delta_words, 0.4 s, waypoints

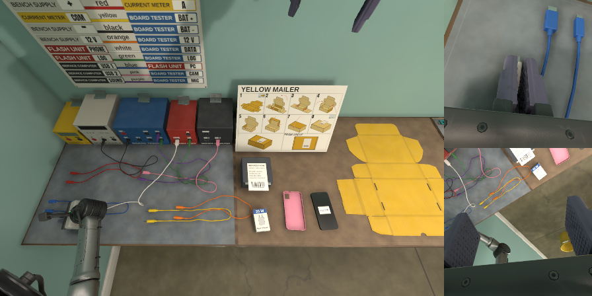R 172 180 355, 0 100 0, 90 0 -43, 94. L -596 801 131, -85 53 -8, -9 0 100, 7. Base. Camera 823, 0 88 48, 100 0 0

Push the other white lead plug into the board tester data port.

R right 0 L right 19 up 29 away 15 cw 7 close 7 B500500500
